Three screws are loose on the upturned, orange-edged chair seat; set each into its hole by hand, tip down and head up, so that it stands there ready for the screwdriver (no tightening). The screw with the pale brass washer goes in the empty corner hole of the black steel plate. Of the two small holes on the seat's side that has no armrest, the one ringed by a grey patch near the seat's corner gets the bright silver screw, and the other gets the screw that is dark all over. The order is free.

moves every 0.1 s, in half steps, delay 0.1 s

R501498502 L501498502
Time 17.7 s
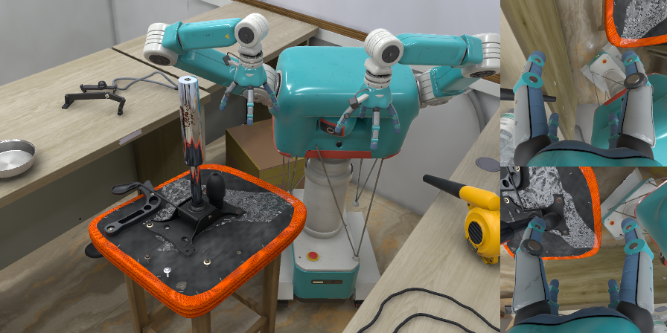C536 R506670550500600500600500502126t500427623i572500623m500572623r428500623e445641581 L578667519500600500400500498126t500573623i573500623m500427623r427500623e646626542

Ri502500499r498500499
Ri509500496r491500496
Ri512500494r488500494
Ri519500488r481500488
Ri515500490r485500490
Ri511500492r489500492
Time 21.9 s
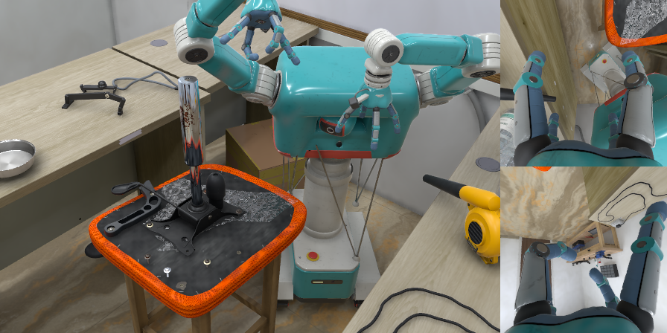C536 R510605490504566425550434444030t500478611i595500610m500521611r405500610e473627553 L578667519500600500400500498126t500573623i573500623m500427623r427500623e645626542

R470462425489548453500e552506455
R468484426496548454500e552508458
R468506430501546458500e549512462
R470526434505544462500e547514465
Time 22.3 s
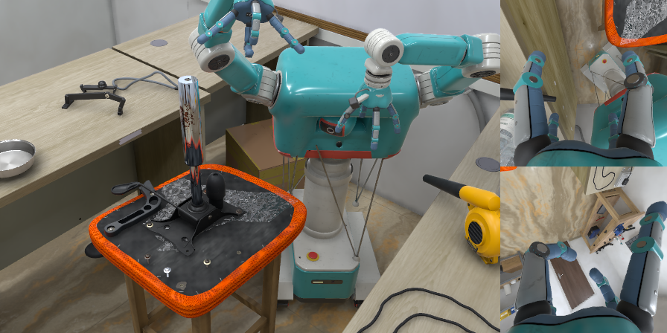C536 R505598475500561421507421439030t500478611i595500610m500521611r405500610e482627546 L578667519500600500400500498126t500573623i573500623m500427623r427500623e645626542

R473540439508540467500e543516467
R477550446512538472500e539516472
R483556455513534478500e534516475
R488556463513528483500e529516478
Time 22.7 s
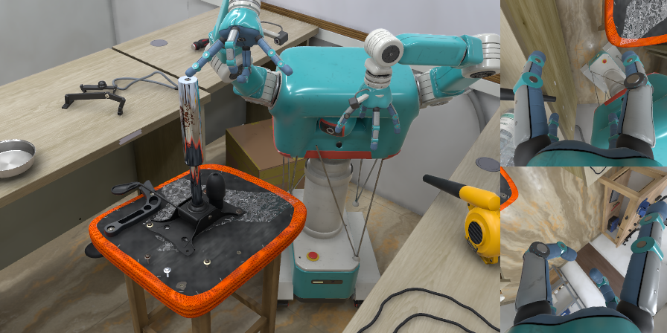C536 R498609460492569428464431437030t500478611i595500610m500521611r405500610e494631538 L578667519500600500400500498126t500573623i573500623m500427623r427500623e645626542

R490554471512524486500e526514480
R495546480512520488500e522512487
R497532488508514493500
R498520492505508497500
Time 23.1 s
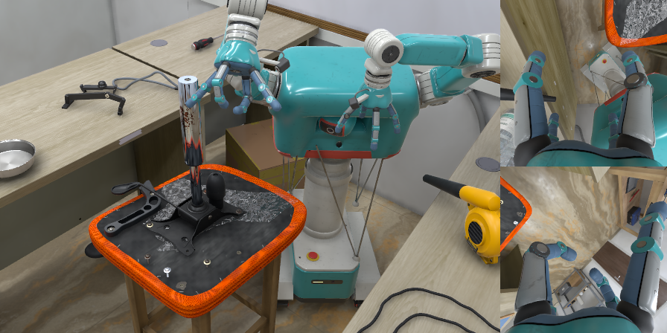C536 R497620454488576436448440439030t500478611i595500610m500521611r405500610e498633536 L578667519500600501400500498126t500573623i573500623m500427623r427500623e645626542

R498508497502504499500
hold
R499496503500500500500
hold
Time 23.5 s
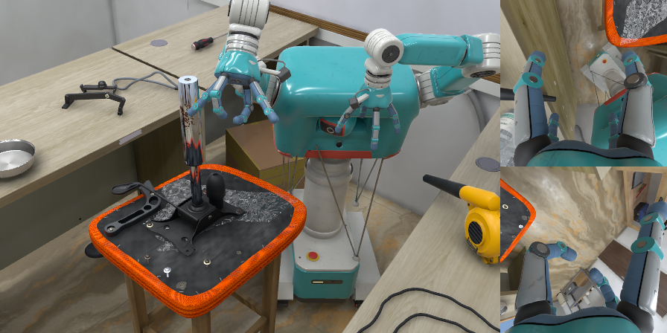C536 R496623453486578439445443440030t500478611i595500610m500521611r405500610e499634535 L578667519500600500400500498126t500573623i573500623m500427623r427500623e646626542

hold
hold
R502494503499502498500
R504490502496504498500
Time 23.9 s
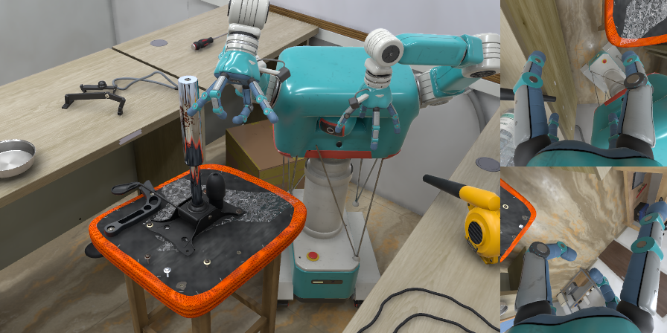C536 R496623453487578439445443439030t500478611i595500610m500521611r405500610e499634535 L578667519500600500400500498126t500573623i573500623m500427623r427500623e646626542

R505486501495504496500
R504486500493506492500
R507482500490510492500e507506496
R505478501489512490500e510506494
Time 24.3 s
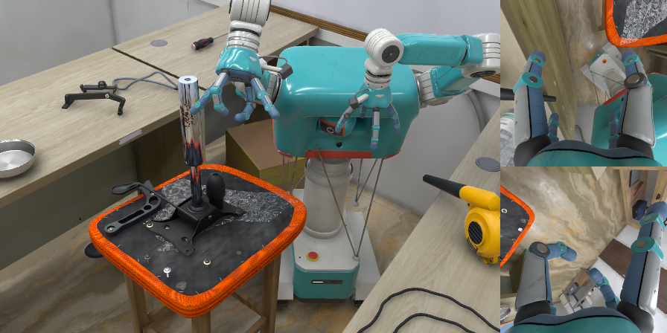C536 R497621453487576437441443443030t500478611i595500610m500521611r405500610e500633535 L578667519500600500400500498126t500573623i573500623m500427623r427500623e646626542

R508476502487514487500e510504494
R506472503486516485500e508504498
R504474500484518481500e510504494
R503472501484520477500e510504494
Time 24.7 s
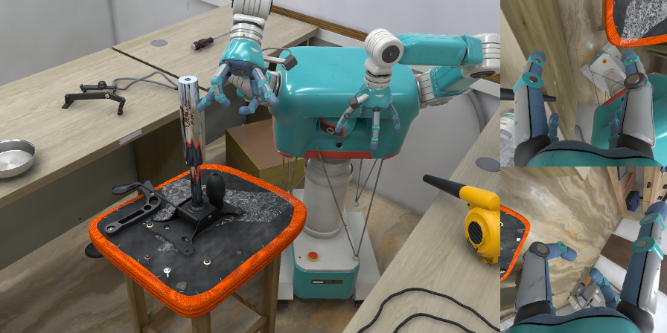C536 R499616452488571431428445457030t500478611i595500610m500521611r405500610e502635534 L578667519500600500400500498126t500573623i573500623m500427623r427500623e645626542

R499474503485524474500e510504497
R497472502484526472500e511504496
R492476502484528470500e511508496
R486480504484530465500e512510493
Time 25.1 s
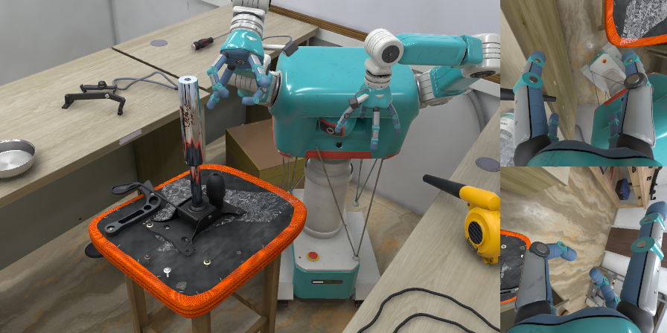C536 R499611452488566426414456475030t500478611i595500610m500521611r405500610e504635534 L578667519500600500400500498126t500573623i573500623m500427623r427500623e645626542

R480490502487532461500e514512492
R475496501488532460500e514510492
R470504501490534459500e514512489
R468514500492538456500e514516489
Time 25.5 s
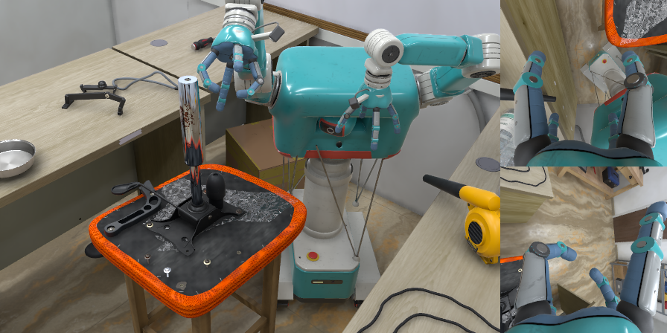C536 R494609452489561422402481500030t500478611i595500610m500521611r405500610e507637532 L578667519500600500400500498126t500573623i573500623m500427623r427500623e645626542

R464526498496540454500e517512490
R463538496500540453500e517514493
R464550498505540453500e514514492
R464564498508542454500e517520490
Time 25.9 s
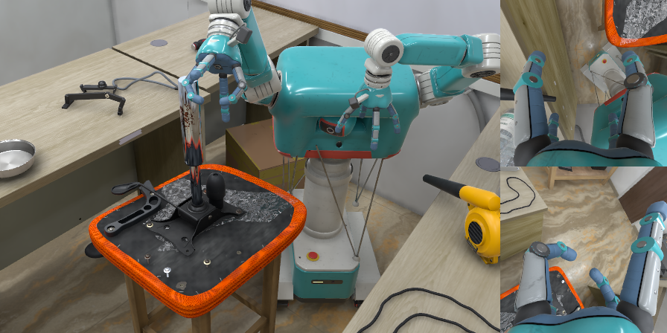C536 R487615451488564424405516528030t500478611i595500610m500521611r405500610e510640530 L578667519500600500400500498126t500573623i573500623m500427623r427500623e645626542

R468574498511542456500e520520491
R473582497515542459500e519518493
R479590501519542461500e519518493
R486598504521540464500e520524491
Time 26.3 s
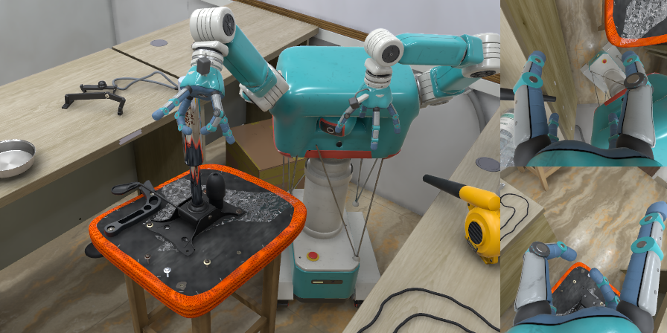C536 R480632450489574433430542558030t500478611i595500610m500521611r405500610e514643528 L578667519500600500400500498126t500573623i573500623m500427623r427500623e646626542

R492602507523538468500e520520491
R499602510527538470500e518518494
R505600513527534475500e517518493
R507600517529532478500e516518495
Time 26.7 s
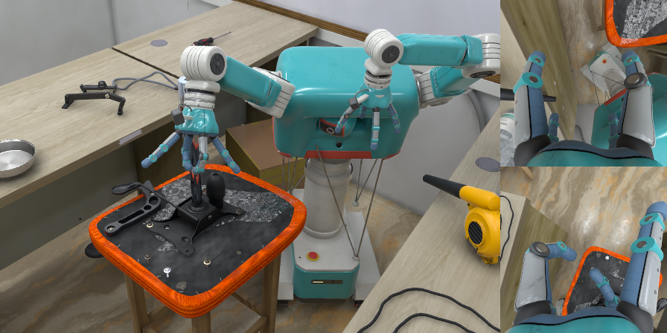C536 R478658452493588453466542584030t500478611i595500610m500521611r405500610e519649526 L578667519500600500400500498126t500573623i573500623m500427623r427500623e645626542

R511594519529530483500e513518495
R517588520527526486500e519518496
R520580523526522489500e516514495
R519572524525520492500e512512497
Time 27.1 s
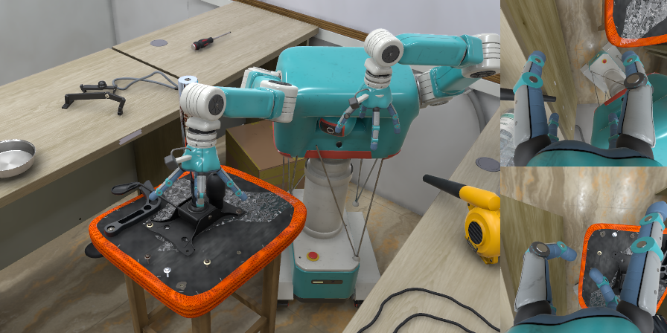C536 R481680456497597474489526596030t500478611i595500610m500521611r405500610e523652525 L578667519500600500400500498126t500573623i573500623m500427623r427500623e646626542

R519566524524518493500e513514499
R518556522520514495500e512516497
R515544521517512497500e510512497
R515534517515510498500e505510497
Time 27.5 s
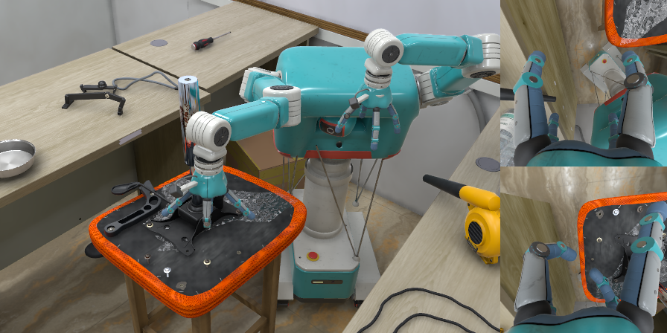C536 R485694461499600491502509600030t500478611i595500610m500521611r405500610e526655525 L578667519500600500400500498126t500573623i573500623m500427623r427500623e645626542

R512524512511506498500e504506500
R506516510506504499500e504504500
R504506507e502498499
hold
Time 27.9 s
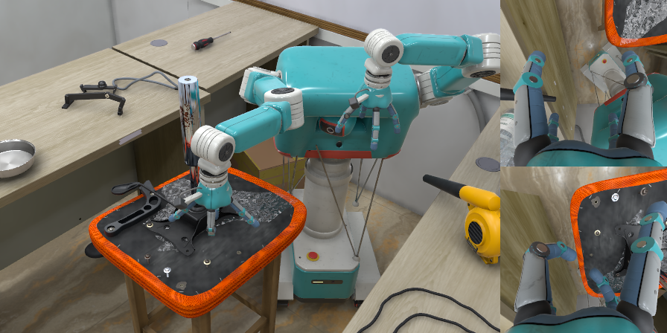C536 R487699464500600498507502600030t500478611i595500610m500521611r405500610e526656525 L578667519500600500400500498126t500573623i573500623m500427623r427500623e646626542

R500496500500500500500
R498496501
hold
hold
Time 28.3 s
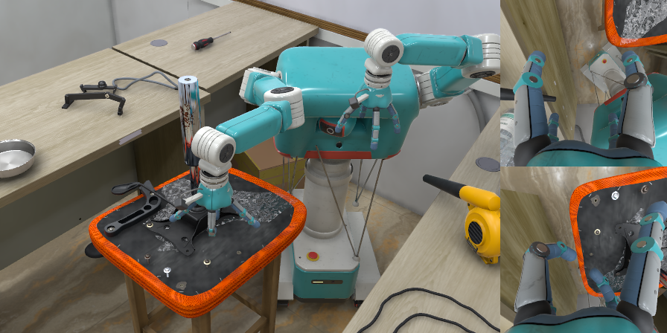C536 R487700464500600499507501600030t500478611i595500610m500521611r405500610e526656525 L578667519500600500400500498126t500573623i573500623m500427623r427500623e645626542

R499506503e504536491 L501496502
R498516501e506568483 L499494503e498508501
R502526499503500501500e502580480 Le498510501
R503524501e502576483 Le497514502
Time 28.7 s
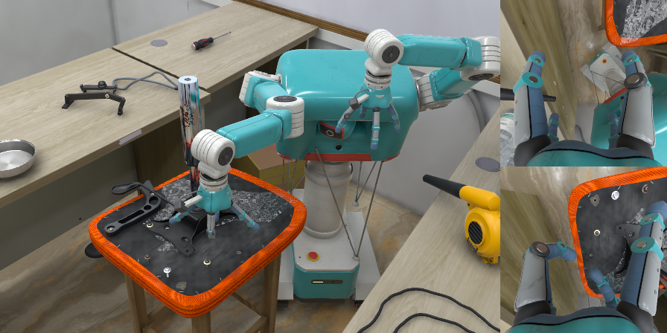C536 R487702464500600499507501600030t500478611i595500610m500521611r405500610e527664523 L578667518500600501400500498126t500573623i573500623m500427623r427500623e645628542

R501536502e500582481 Le495528499
R500536500e500578484 Le493528500
R499528503e498572485 Le493526500
R499524503e496562486 L500496504e493524500
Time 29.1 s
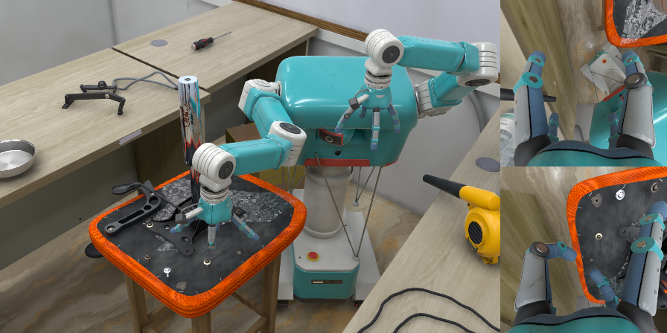C536 R487711464500600499507501600030t500478611i595500610m500521611r405500610e527684518 L578667518500600501400500498126t500573623i573500623m500427623r427500623e643634542

R501520502e498546489 Le495522499
R501512502e503528494 L501500502e495516499
R500500504497500499500
hold
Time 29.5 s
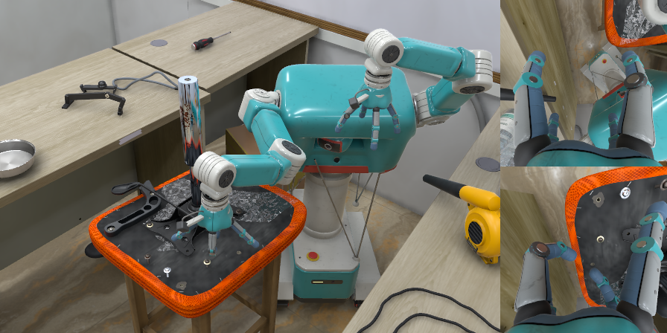C536 R487715464500600499507501600030t500478611i595500610m500521611r405500610e527691517 L578667519500600500400500498126t500573623i573500623m500427623r427500623e642637542

hold
R500500500
hold
E500515
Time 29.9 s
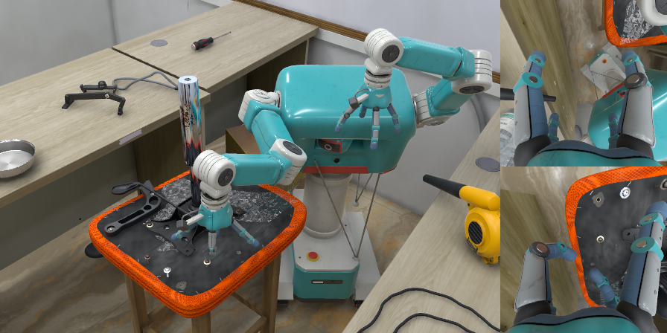C536 R487715464500600498507502600030t500478611i595500610m500521611r405500610e528691517 L578667519500600500400500498126t500573623i573500623m500427623r427500623e642637542

hold
L500496500
hold
hold
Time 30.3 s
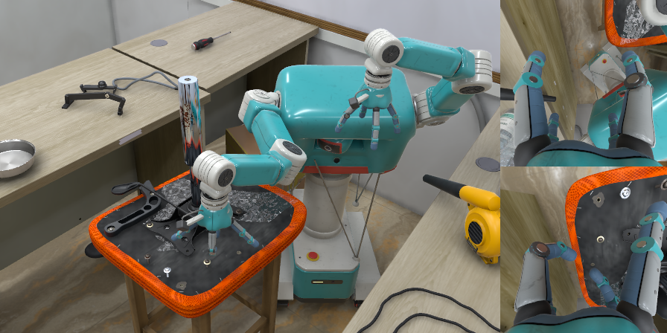C536 R487715464500600498507502600030t500478611i595500610m500521611r405500610e528691517 L578667518500600500400500498126t500573623i573500623m500427623r427500623e642637542

hold
R498498501
R489500502 L502496499
R475504501e484494496 L504494495
R450510502502500499500e469482495 L508490490
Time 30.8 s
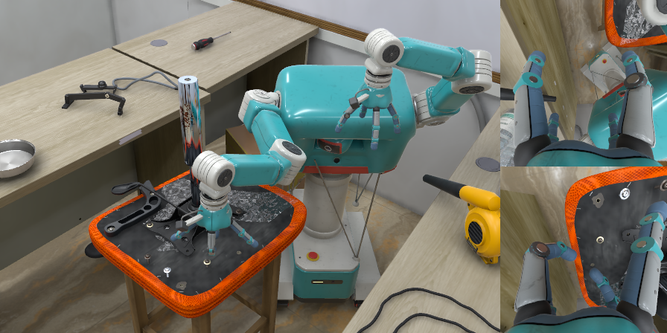C536 R485715464500600498507502600030t500478611i595500610m500521611r405500610e526690516 L578667518500600500400500498126t500573623i573500623m500427623r427500623e642637542

R429516502e458476495 L511488487
R410524502e442478497 L511486484
R403528501501500502500e429490498 L513484483
R417536500 L513484483
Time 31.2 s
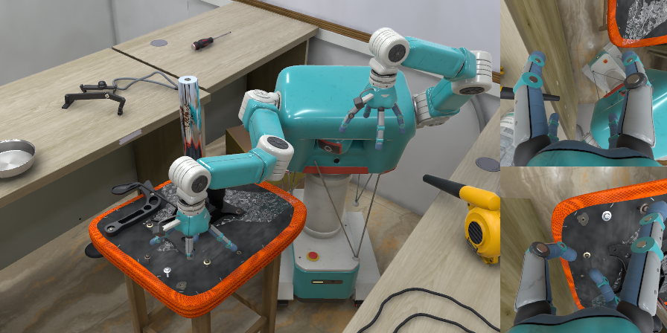C536 R472719464501600499507501600030t500478611i595500610m500521611r405500610e518686516 L580665515500600500400500498126t500573623i573500623m500427623r427500623e642637542

R437546500 L512488486
R466540501 L510490489
R490526503500500500500 L506490494
R501512502 L503494498
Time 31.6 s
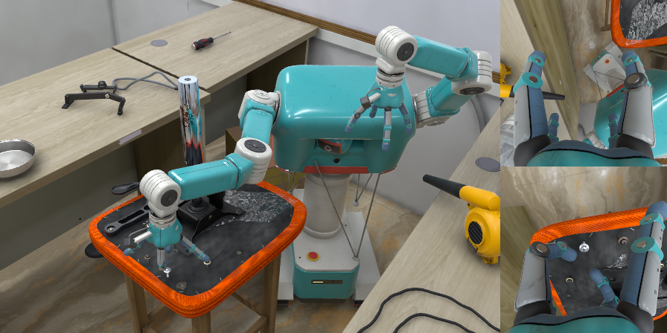C536 R458728464500600500508500600030t500478611i595500610m500521611r405500610e506690515 L583662512500600500400500498126t500573623i573500623m500427623r427500623e642637541

hold
hold
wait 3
L499496503
L499494503
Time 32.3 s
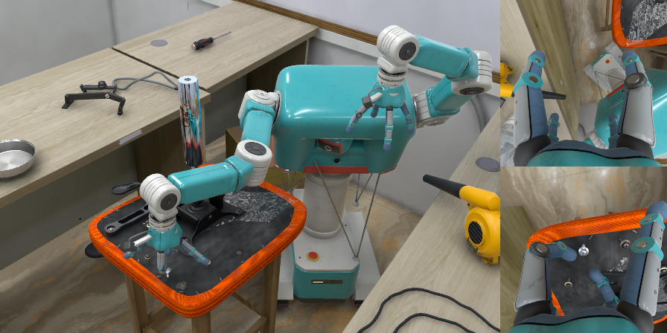C536 R458730464500600500507500600030t500478611i595500610m500521611r405500610e507691515 L583662511500600500400500498126t500573623i573500623m500427623r427500623e642637541

hold
L499496503
hold
hold
R501504502
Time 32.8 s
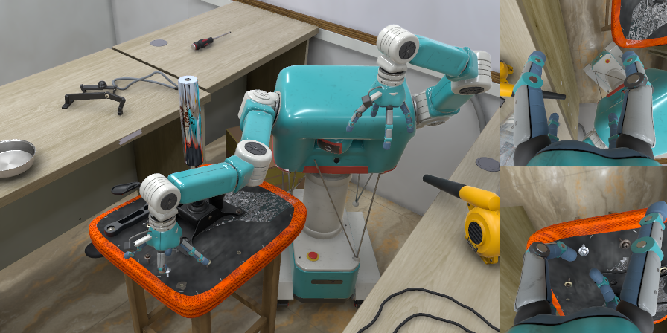C536 R458730464500600500507500600030t500478611i595500610m500521611r405500610e507691515 L583662511500600500400500498126t500573623i573500623m500427623r427500623e642637542

R501512502
R500524500
R501530502
R501528502
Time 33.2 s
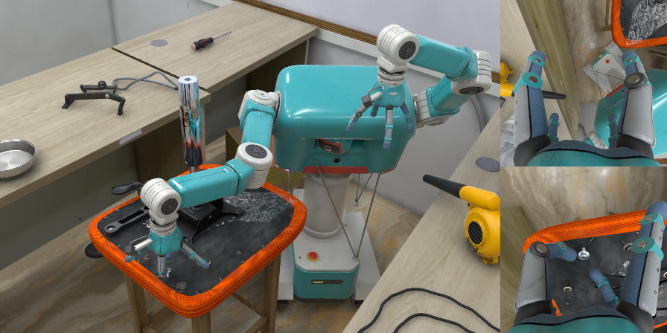C536 R458734464500600500508500600030t500478611i595500610m500521611r405500610e507693515 L583662511500600500400500498126t500573623i573500623m500427623r427500623e642637542

R501518502
hold
hold
hold
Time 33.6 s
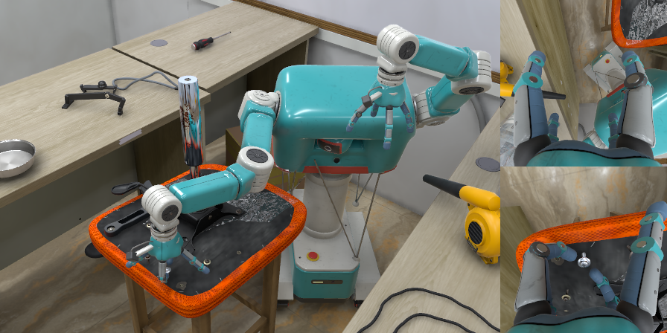C536 R458738464500600500507500600030t500478611i595500610m500521611r405500610e508696515 L583662511500600500400500498126t500573623i573500623m500427623r427500623e642637542

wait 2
Rt500505500m500495500
hold
Rt500505500m500495500
Rt500504500m500495500
Rt500504500m500495500
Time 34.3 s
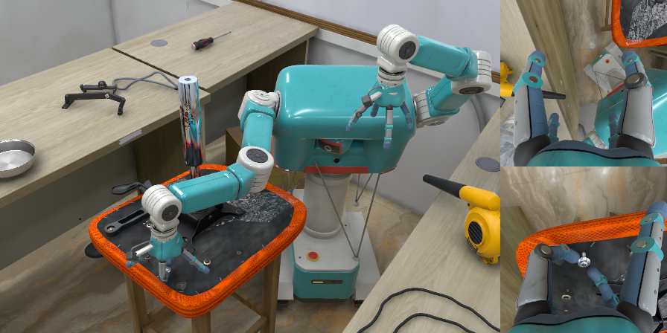C536 R458738464500600500507500600020t500483611i595500610m500517611r405500610e508696515 L583662511500600500400500498126t500573623i573500623m500427623r427500623e642637542

Rt500504500m500495500
Rt500505500m500495500
Rt500500499m500499499
Rt500502498i500500499m500496497r500500499
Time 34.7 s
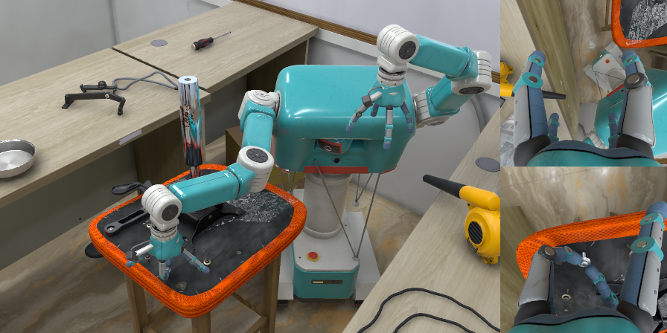C536 R458738464500600500507500600012t500487612i595500610m500513612r405500610e508696515 L583662511500600500400500498126t500573623i573500623m500427623r427500623e642637542

Rt500502497i498500501m500494495r502500501
Ri497500502r503500502
Rt500504498i498500501r502500501
Rm500495497
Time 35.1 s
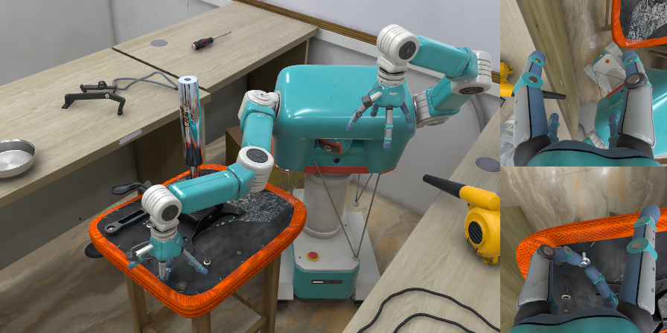C536 R458738464500600500508500600012t500487611i589500615m500512611r411500615e508696515 L583662511500600500400500498126t500573623i573500623m500427623r427500623e642637542

Ri501500499r499500499
hold
R500494500
R500488500
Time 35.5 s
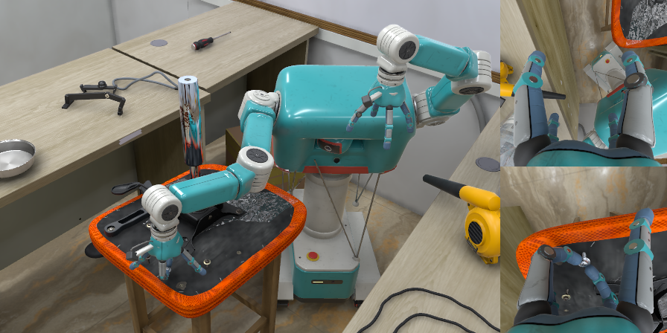C536 R458738464500600500507500600012t500487611i587500616m500512611r413500616e508696515 L583662511500600500400500498126t500573623i573500623m500427623r427500623e642637542

R501474502
R504460500
R518460487
R538472473
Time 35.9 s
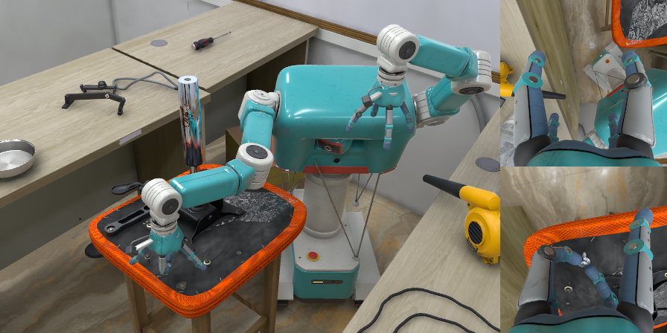C536 R460732463500600500508500600012t500487611i586500616m500512611r414500616e507692515 L583662511500600500400500498126t500573623i573500623m500427623r427500623e642637542

R544492469
R536512474
R521520485
R509518495
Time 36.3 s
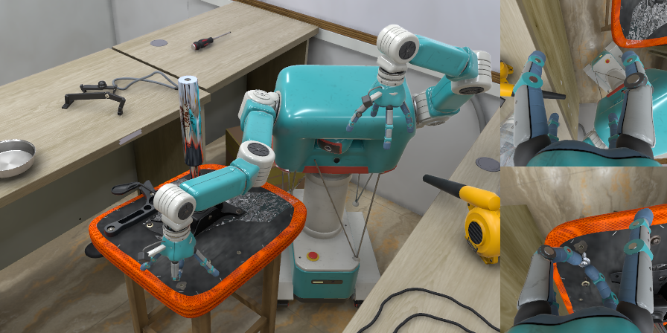C536 R467733457500600500508500600012t500487611i586500616m500512611r414500616e508692515 L583662511500600500400500498126t500573623i573500623m500427623r427500623e642637542

R503510501
hold
hold
hold
hold
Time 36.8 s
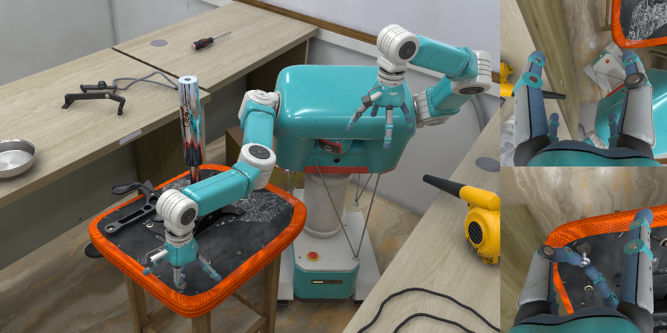C536 R468735457500600500507500600012t500487611i586500616m500512611r414500616e509693515 L583662511500600500400500498126t500573623i573500623m500427623r427500623e642637542

hold
R498500501
R498504501
R498506501
R500504500
R501504502
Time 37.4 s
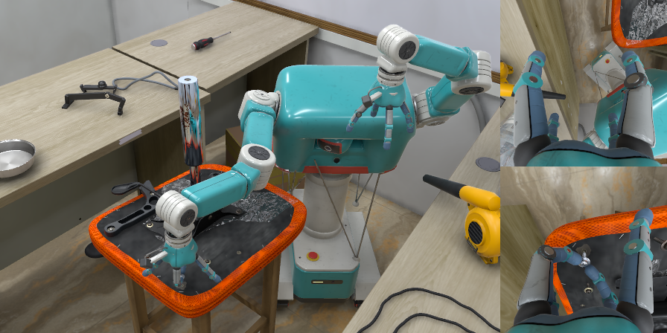C536 R467736457500600500507500600012t500487611i586500616m500512611r414500616e509694515 L583662511500600500400500498126t500573623i573500623m500427623r427500623e642637542

R501502502e502498499
R501502502e502498499
R500502500
R498504501
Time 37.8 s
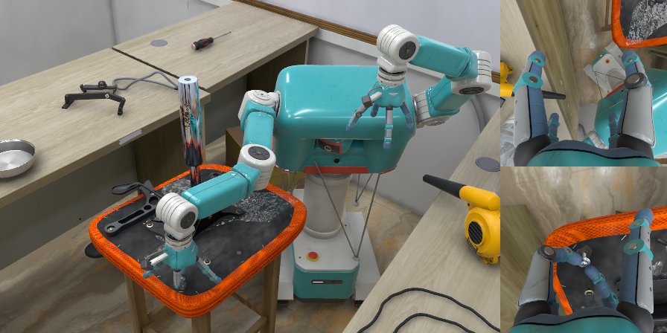C536 R467738457500600500507500600012t500487611i586500616m500512611r414500616e509694515 L583662511500600500400500498126t500573623i573500623m500427623r427500623e642637542

R499504503
R499502503
hold
hold
